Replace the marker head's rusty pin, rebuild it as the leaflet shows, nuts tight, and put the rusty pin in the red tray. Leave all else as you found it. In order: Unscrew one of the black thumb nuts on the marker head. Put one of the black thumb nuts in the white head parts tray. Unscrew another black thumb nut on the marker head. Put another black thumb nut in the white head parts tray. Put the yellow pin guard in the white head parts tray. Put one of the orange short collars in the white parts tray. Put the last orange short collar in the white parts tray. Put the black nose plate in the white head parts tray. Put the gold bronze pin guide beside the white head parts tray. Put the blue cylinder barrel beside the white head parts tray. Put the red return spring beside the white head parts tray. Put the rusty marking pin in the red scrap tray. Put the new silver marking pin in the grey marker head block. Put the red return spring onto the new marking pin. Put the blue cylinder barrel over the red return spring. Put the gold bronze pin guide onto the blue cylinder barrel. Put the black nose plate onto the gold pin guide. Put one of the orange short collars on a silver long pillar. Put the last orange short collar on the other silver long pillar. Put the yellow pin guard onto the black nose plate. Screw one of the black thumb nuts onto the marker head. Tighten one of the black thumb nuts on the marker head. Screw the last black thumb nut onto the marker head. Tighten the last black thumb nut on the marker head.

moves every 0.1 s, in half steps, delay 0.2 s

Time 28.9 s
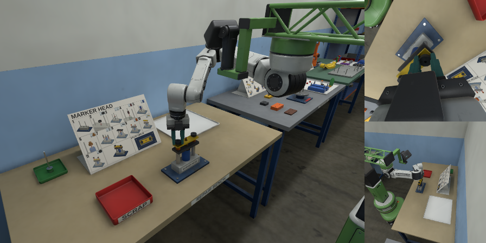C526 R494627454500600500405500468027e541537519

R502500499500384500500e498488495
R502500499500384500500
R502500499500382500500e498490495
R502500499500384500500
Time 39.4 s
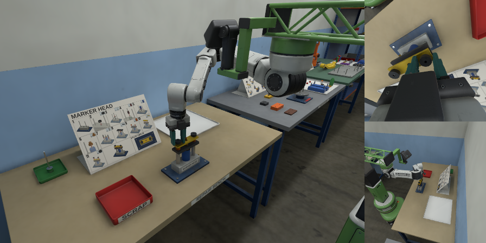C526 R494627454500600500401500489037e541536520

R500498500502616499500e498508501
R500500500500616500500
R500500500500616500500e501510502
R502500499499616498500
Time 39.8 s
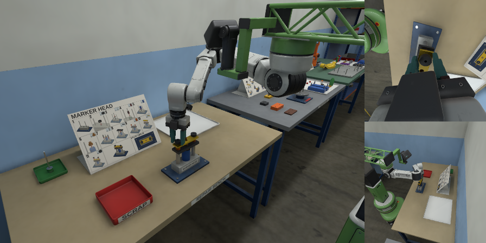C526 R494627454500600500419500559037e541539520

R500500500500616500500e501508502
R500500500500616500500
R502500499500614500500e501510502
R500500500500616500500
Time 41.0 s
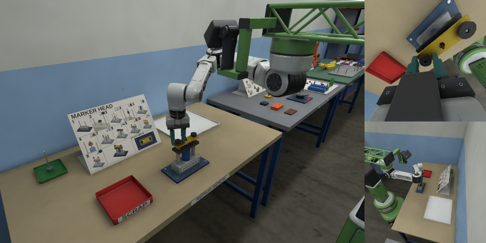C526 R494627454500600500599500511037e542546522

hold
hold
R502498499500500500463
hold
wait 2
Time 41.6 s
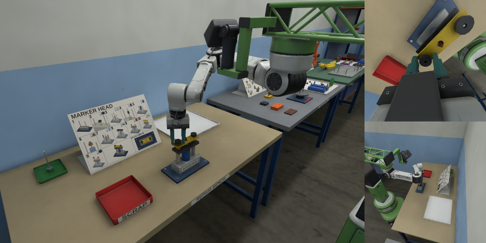C526 R494627454500600500600500509037e543546522

hold
hold
hold
hold
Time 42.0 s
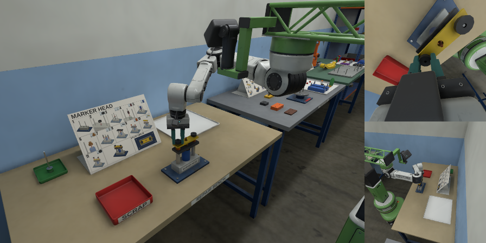C526 R494627454499600500600501509027e543546522

R500500500499474498500
R500500500499430498500
R500500500500396500500e495486494
R500500500500386500500
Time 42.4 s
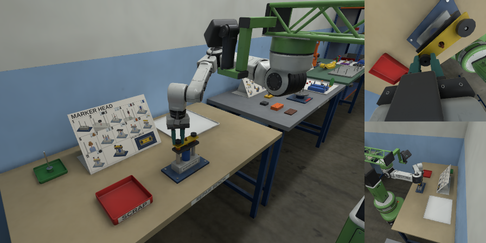C526 R494627454500600500595501531027e543546522

R500500500500384500500e498484496
R500500500502384499500
R500500500502384499500e497488497
R500500500500384500500e495482494
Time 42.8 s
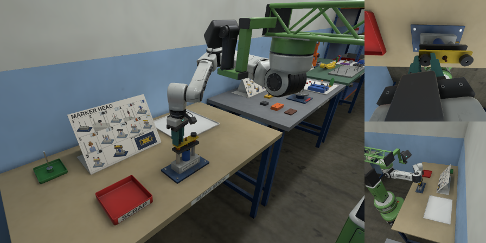C526 R494627454500600500531500595027e542543521

R500500500500384500500
R500500500500384500500
R500500500500384500500e495488494
R500500500500384500500
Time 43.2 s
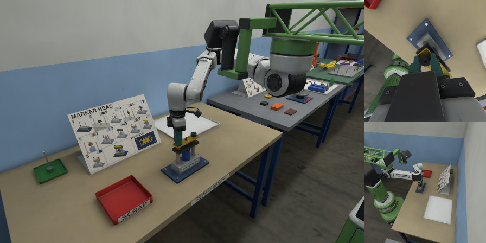C526 R494627454500600500458500591027e542540521

R500500500500384500500e495490494
R500500500500384500500
R502500499500384500500e498486496
R502500499500384500500
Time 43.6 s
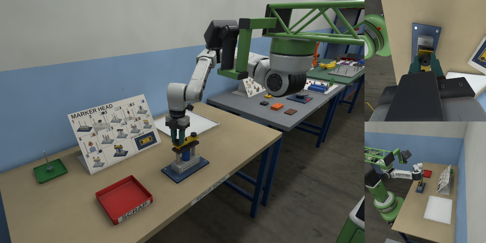C526 R494627454500600500402500519027e541538520

R502500499500384500500e499488498
R502500499500384500500
R502500499500384500500e499490498
R502500499500384500500
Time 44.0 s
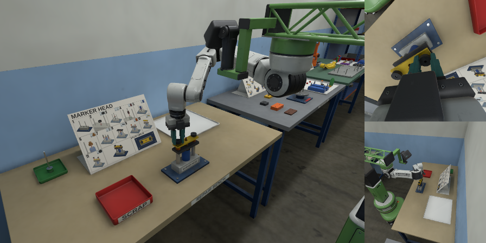C526 R494627454500600500415500448027e540536519

R502500499500384500500e498488496
R502500499500384500500
R502500499500384500500e498490496
R502500499500384500500
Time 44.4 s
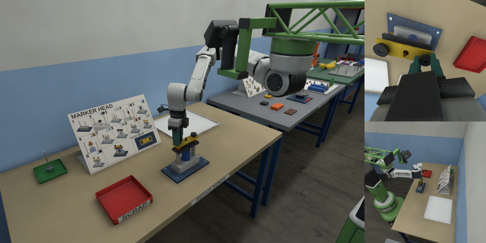C526 R494627454500600500482500402027e540533518

R502500499500384500500e498492496
R502500499500384500500
R502500499500408500500
R502500499500454500500
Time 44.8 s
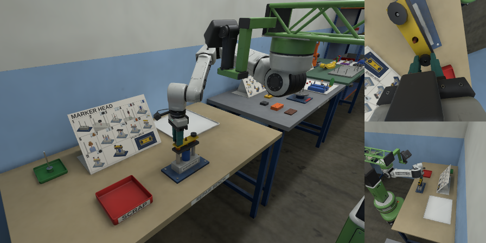C526 R494627454500600500562501421027e540532518

hold
R502500499500498500500
Re498496496
hold
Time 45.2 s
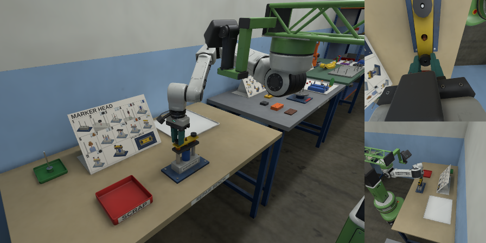C526 R494627454500600500577501436027e540532518

hold
R502500499500502500510
hold
hold
hold
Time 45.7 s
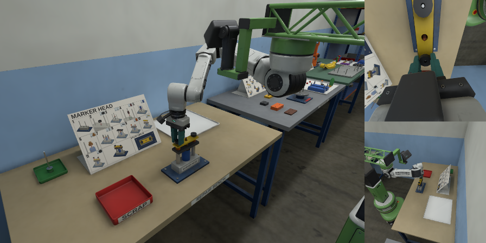C526 R494627454500600500577500436029e540531517

R498500501500508500500
R498498501500548500500
R500498500500590500500e501504502
R500500500500610500500
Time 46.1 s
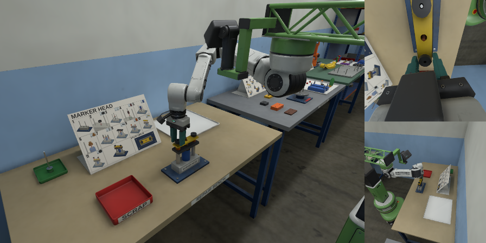C526 R494627454500600500567500426037e540532518

R500500500500614500500e501506502
R500500500500616500500
R502498499500616500500e502506504
R502500499500616500500
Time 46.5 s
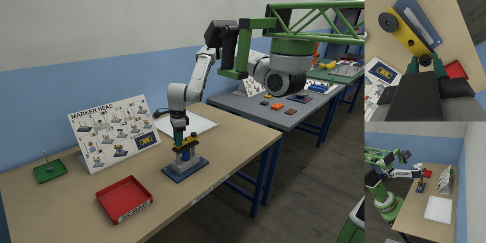C526 R494627454500600500492500400037e540534518

R500500500500616500500e501506502
R500500500500616500500
R500498500500616500500e500506500
R500500500500616500500
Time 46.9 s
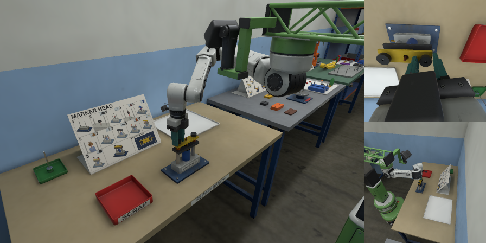C526 R494627454500600500420500440037e541535519

R500500500500616500500e501508502
R500500500500616500500
R500498500500616500500e501508502
R500498500500616500500
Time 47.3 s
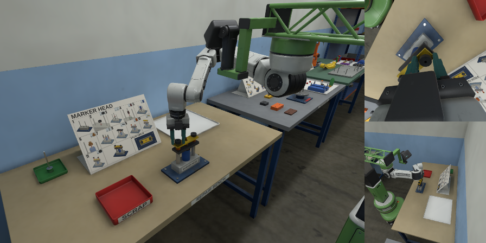C526 R494627454500600500402500520037e541537520

R500500500500616500500e501508502
R502500499500616500500
R502500499500616500500e500508500
R500500500500616500500
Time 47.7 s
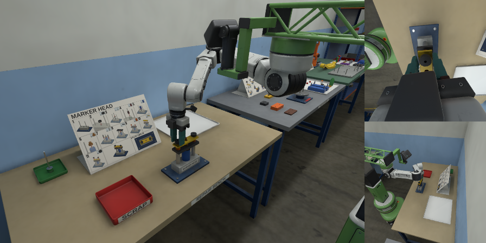C526 R494627454500600500442500581037e541539520

R500500500500616500500
R500498500500616500500e501510502
R500500500500616500500
R500500500500616500500e501510502
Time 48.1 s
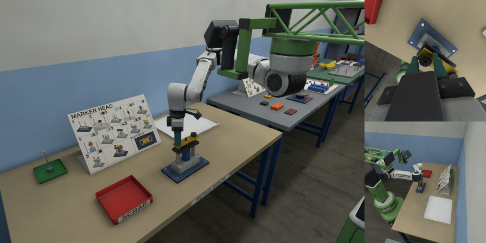C526 R494627454500600500532500595037e542542521

R502500499500616500500
R500498500500616500500e504512505
R500500500498608501500
R500498500500568500500
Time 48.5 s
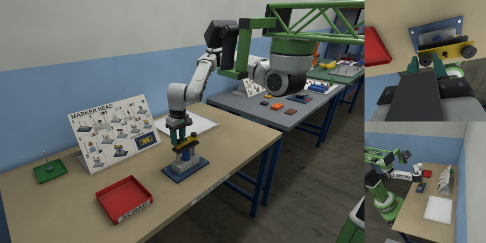C526 R494627454500600500592500539037e542545522

R502498499500526500500
hold
R500500500
hold
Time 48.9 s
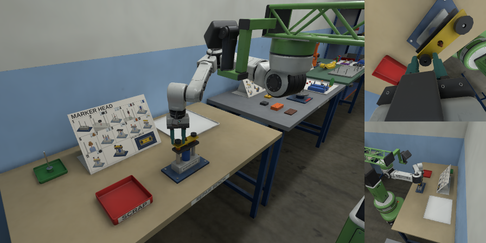C526 R494627454500600500600500509037e543546522

R500500500500500500463
hold
hold
hold
hold
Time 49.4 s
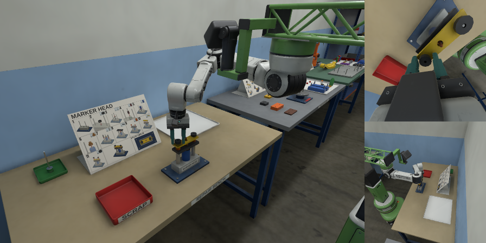C526 R494627454500600500600500509028e543546522

hold
R502500499500474500500e496490495
R502500499500428500500
R502498499500394500500e495484494
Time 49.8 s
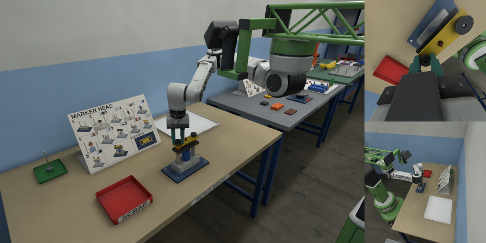C526 R494627454500600500599500515027e543545522

R502498499500384500500
R502498499500382500500e499486498
R502498499500382500500
R502498499500382500500e495484494
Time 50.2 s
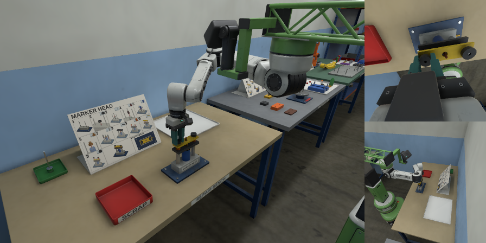C526 R494627454500600500549500587027e542543521

R502498499500382500500
R502496499500382500500e498484496
R502496499500382500500
R502496499500382500500e498484495
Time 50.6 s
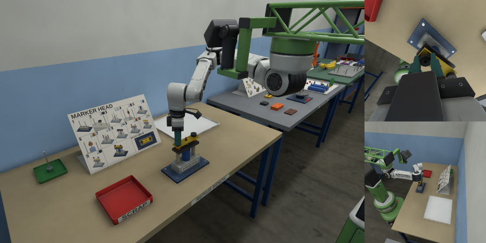C526 R494627454500600500466500594027e541540521

R502496499500382500500
R502496499500382500500e498486496
R502496499500382500500
R502496499500382500500e498486495
